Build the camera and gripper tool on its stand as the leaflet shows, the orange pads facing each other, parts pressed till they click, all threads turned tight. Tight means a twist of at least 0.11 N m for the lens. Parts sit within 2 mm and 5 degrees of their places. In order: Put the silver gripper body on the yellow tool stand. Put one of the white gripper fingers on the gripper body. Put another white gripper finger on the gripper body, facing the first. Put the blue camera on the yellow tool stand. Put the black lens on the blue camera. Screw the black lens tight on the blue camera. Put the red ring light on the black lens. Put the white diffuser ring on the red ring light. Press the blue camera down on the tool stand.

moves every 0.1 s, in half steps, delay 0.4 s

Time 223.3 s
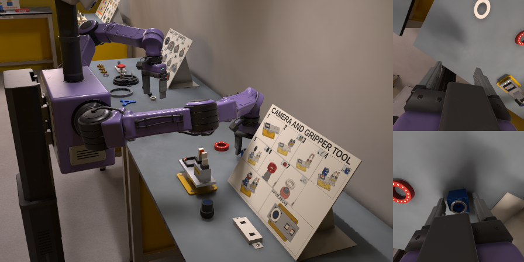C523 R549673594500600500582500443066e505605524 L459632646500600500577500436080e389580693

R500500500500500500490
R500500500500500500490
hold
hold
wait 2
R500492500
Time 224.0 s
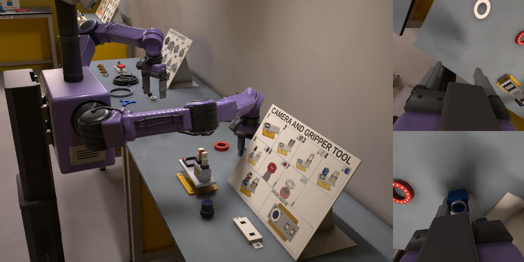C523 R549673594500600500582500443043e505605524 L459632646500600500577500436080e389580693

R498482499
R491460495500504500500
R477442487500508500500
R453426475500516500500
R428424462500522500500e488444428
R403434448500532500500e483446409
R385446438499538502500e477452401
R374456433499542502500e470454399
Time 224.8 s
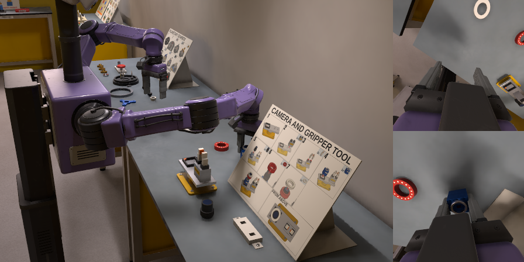C523 R547668593500600500581500441043e504602522 L459632646500600500577500436080e389580693

R368458431499542504500e464456406
R368462431499542504500e459460413
R372466432499542504500e458466418
R386482441499538502500e462478430
R403502448499532502500e469490445
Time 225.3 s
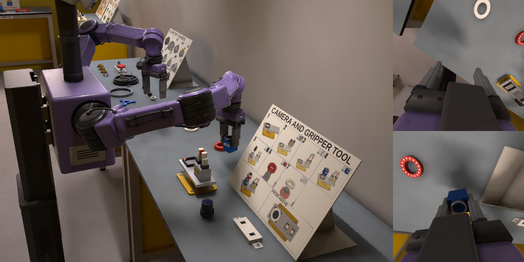C523 R528655583501600501566499425043e501591504 L459632646500600500577500436080e389580693

R431522465499524502500e482502463
R455534476499516502500e492510479
R478532489
R491524495
R498512499
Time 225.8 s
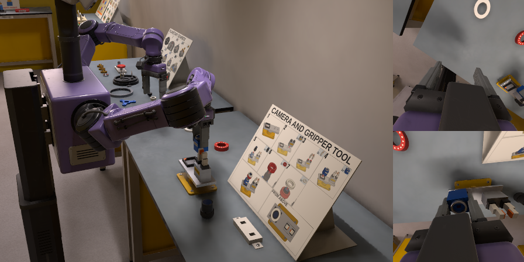C523 R501650569501600501540500408043e491585485 L459632646500600500577500436080e389580693

hold
hold
hold
hold
hold
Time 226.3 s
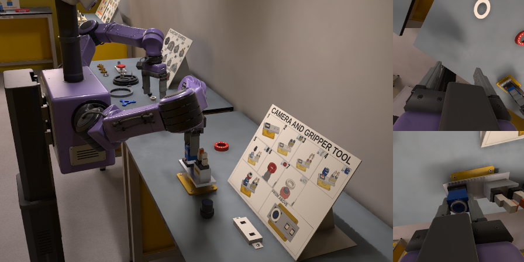C523 R497655567500600500535500406043e492587484 L459632646500600500577500436080e389580693

hold
R500506500
R499514502
R499520502
R499520502
R500518500
R498518499
hold
R500506500
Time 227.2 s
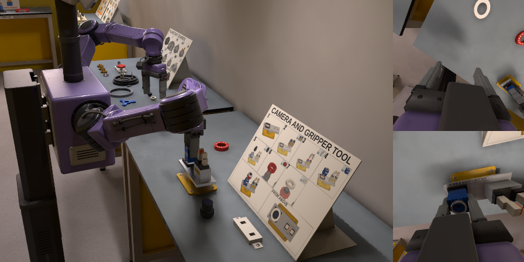C523 R497658567500600500536500407043e492587485 L459632646500600500577500436080e389580693

R500504500
hold
hold
R500510500
R500516500
R500520500
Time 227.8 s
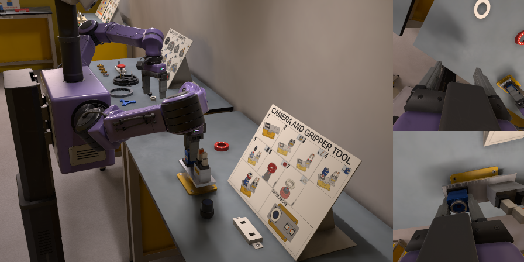C523 R497660567500600500536500407043e493588485 L459632646500600500577500436080e389580693

R500524500
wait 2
R498514499
R498508499
R498506499
hold
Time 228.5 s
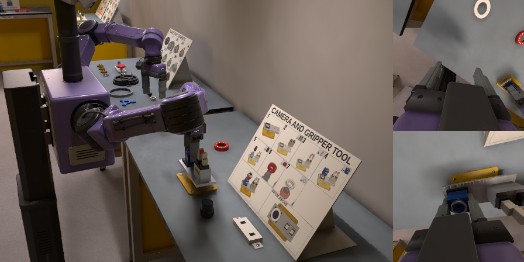C523 R497661567501600500536500407044e493588485 L458632646500600500577500436080e389580693

hold
hold
R498500499
R498496499
R498494499
Re502504501
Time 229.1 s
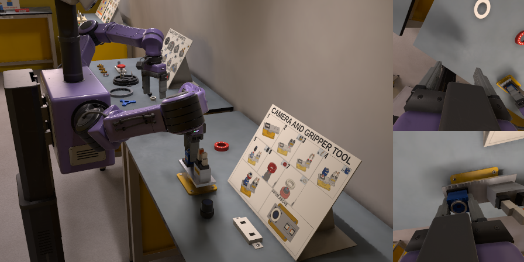C523 R497661567501600500536500407043e493588485 L459632646500600500577500436080e389580693

hold
hold
hold
R498496499499500502514
hold
hold
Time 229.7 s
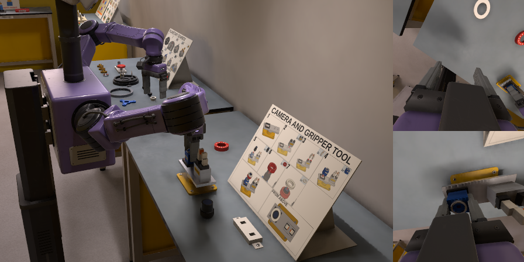C523 R497661567501600500536500407043e493588485 L459632646500600500577500436080e389580693

hold
R500498500
R500484500
R500462500
R500424500
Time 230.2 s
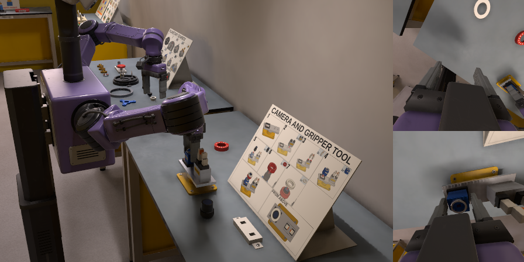C523 R497660567501600500536500407057e493588484 L459632646500600500577500436080e389580693

R500392500500500500523e476462495
R498380499e474458496
R498388499e477462499
R498416499e482468503
R500442500e488478505
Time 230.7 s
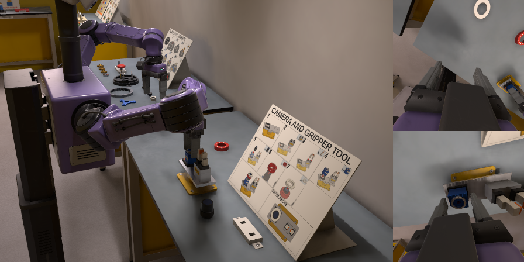C523 R497655567500600500536500407057e491586484 L459632646500600500577500436080e389580693

R500470500
hold
hold
hold
B500500499
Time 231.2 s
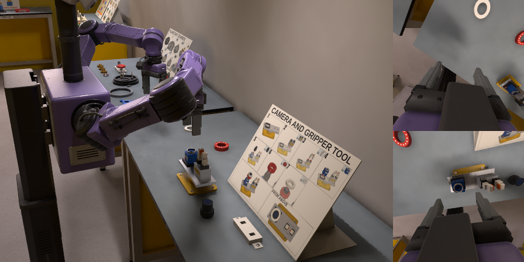C523 R497634567500600501536500407080e487579483 L459632646500600500577500436080e389580693

B499500491
B496500475
L501500498 B494500455
R499500496500500500500 B492500440
R500500494 L500498494 B491501431
B490501428
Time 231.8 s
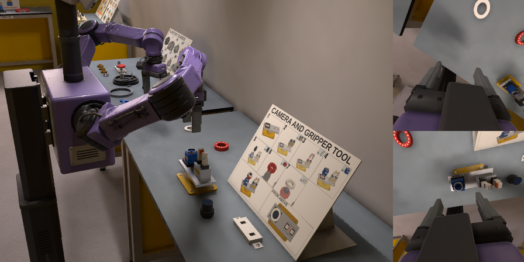C523 R497632566500600500535500406080e486578483 L459632646500600500577500436080e389580693

B490501431
B492500441
B494500455
B496500473
hold
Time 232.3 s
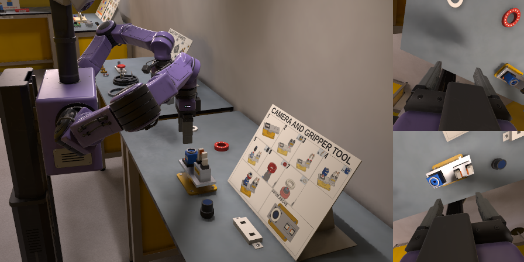C523 R491632543500600500516500401080e464578464 L470632629500600500562500422080e411580689

R501500504 L501500504
hold
hold
hold
hold
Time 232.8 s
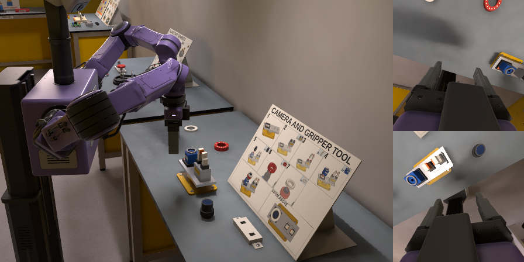C523 R485632529500600500502500400080e447578454 L475632616500600500551500414080e425580684

R506506493500490500482 L516506501500498500500
R514512488500478500500 L536514505500494500500
R531526472500456500500 L574530510500490500500
R546538459500436500500 L607544511500484500500
R560550445500416500500e512562474 L634554513500480500500
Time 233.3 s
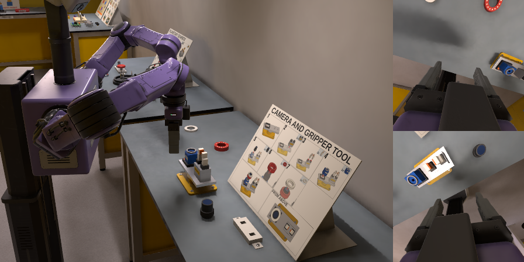C523 R485632530500600500502500400080e447578455 L475632617500600500551500414080e425580684

R567558439500404500500e512570474 L646560515501478498500
R570562435500398500500e511572476 L650564516501478498500
R570562435498396499500e508566480 L647570517501480498500
R567562437498400499500 L633586515501482498500
R563564442498406499500 L613602513501484498500
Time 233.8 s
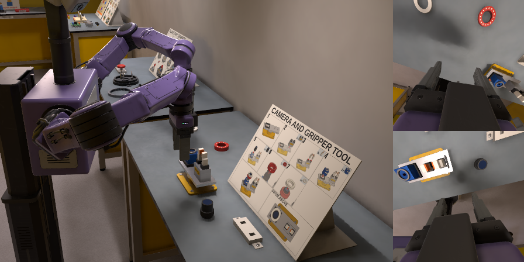C523 R491638524500600500535500406062e448585451 L491638619499600500558500419080e433580680

R549572454500426500500 L581610510501488496500
R535578469501448498500 L550606507
R515568484501472498500 L522582503
R506550493 L508556502
L502528501
